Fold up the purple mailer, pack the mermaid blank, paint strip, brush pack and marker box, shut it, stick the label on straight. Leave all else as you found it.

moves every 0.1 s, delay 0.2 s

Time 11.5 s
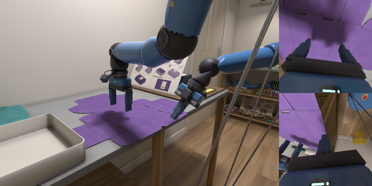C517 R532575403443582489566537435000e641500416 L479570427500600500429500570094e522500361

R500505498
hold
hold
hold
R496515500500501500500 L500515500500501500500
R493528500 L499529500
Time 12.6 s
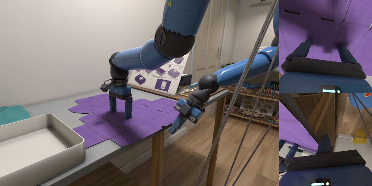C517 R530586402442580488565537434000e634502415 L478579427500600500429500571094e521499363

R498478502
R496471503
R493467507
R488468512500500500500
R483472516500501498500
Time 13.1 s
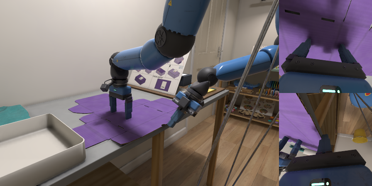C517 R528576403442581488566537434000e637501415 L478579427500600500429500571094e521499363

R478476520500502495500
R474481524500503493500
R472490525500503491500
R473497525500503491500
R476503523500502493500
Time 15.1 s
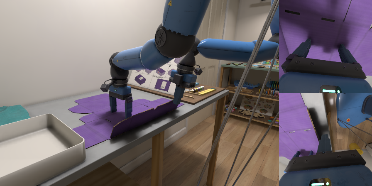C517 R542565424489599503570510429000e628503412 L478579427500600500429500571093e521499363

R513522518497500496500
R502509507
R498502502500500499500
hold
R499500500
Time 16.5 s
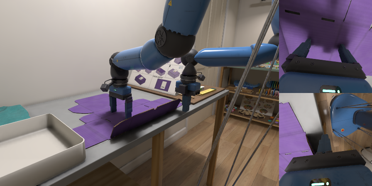C517 R551575432500600500570500429000e626503410 L478579427500600500429500571093e521499363

R489500513 L502509497
R479500524 L502510497
R479499525
R483498522
R481497521
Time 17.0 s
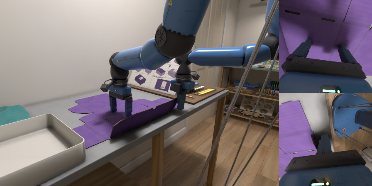C517 R545575438500600500570500429000e621504411 L478579427500600500429500571093e521499363

R474496521
R466497515
R460497505
R461498494
R466500486
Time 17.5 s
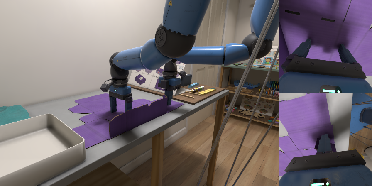C517 R529573448500600500570500429000e602503418 L478579427500600500429500571093e521499363

R473501479
R480502474
R489503471
R496503471
R501503476
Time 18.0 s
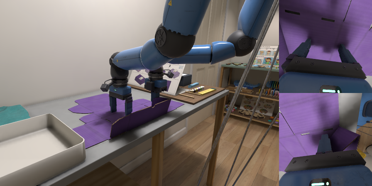C517 R516574435500600500570500429000e593502418 L478579427500600500429500571093e521499363

R503502487
R501499512
R498496537500499500500
R497494548
R497495549
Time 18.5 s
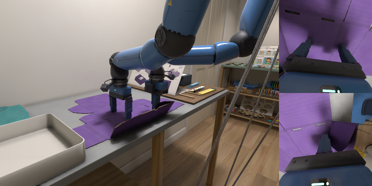C517 R517574436500600500571500429000e593502419 L478579427500600500429500571093e521499363

R497496549
R497499548
R496502548
R496504549
R496505549
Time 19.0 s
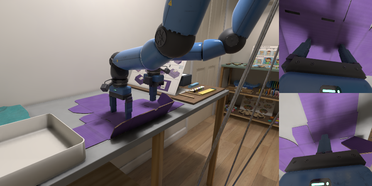C517 R515572463500600500571500429000e585499428 L478579427500600500429500571093e521499363

R496506546
R496511534
R496515520
R497511508
R498504502
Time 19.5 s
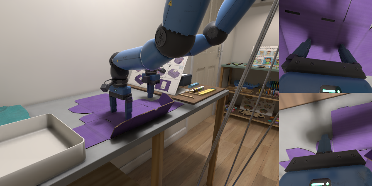C517 R514577483500600500571500430000e576492439 L478579427500600500429500571093e521499363

hold
hold
R498504499
R496506497
R494505496
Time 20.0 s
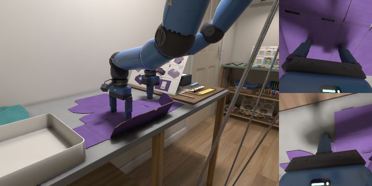C517 R513579484500600500571500429000e574490442 L478579427500600500429500571093e521499363

R493503494
R493502495
R496501497
R496497497
R496492497
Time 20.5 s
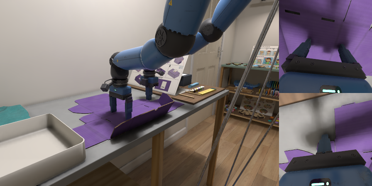C517 R512579483500600501571500429000e572489442 L479579427500600500429500571093e521499363

R494487495
R492484493
R489482490
R485482487
R483487484
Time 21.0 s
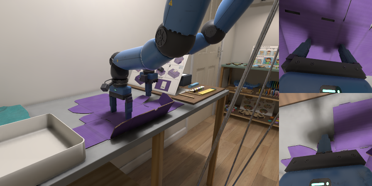C517 R510571481501600501571501429000e574491439 L479579427500600500429500571094e521499363

R481492482
R478495479 L501510498500501500500
R474499475499500500500
R473503476
R476507478
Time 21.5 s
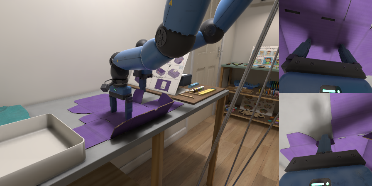C517 R500566471500600500571500429000e569490436 L479579427500600500429500570093e521499363

R479514481500500501500
R482520484
R486523488500500502500
R490520492501500503540 L500508497500501500460
R498503490500500501540 L496497495500501500460
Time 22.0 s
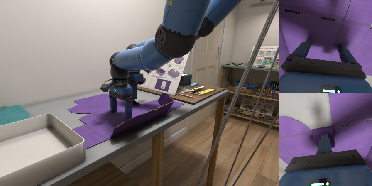C517 R490574461498600501571502429000e558482435 L479579427500600500429500570094e521499363

R504484487499500499540 L492484493500501500460
R508477482499500499540 L491472492
R514484469500500499540 L498468480500500500460
R519494457500500498540 L506469468499500500460
R520501452499500498540 L512473461499500500460
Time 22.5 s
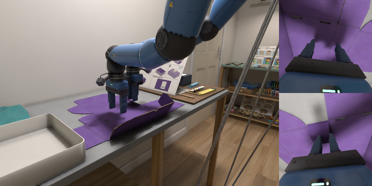C517 R492569451499600501571501429041e567490428 L476569422500600500430500571053e523501357

R518506455499500499539 L514476459500500500460
R512518470 L515479459500500500460
R506528487 L515481458499500499472
R504526496 L515486456
R505519499 L515493455
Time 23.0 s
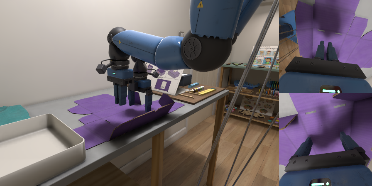C517 R500576432500600500571500429094e575496420 L483555399500600500430500571014e536504340

R504511499 L514504455
L512514456
L508524460
L505531466
L502538478
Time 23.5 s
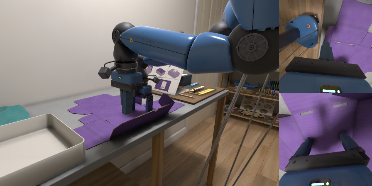C517 R500579432500600500571500429094e574495420 L490558377501600500430500571000e549503328

L499541489500499501500
L498529497
L498513501
hold
L498501501
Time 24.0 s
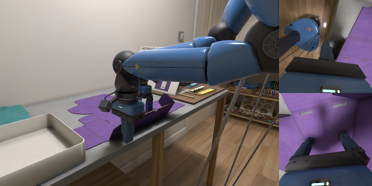C517 R500579432500600500571500429094e575495420 L491575369500600500429500571000e556502325

hold
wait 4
L498500501
hold
hold
hold
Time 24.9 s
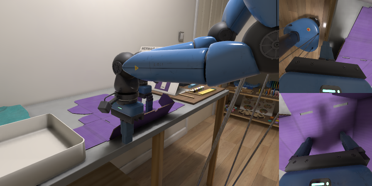C517 R500579432500600500571500429094e575495420 L490576369500600500429500571000e555502326

L494500500499501500500
L488500501
L480497505
L474493510
L471489520
L472487529
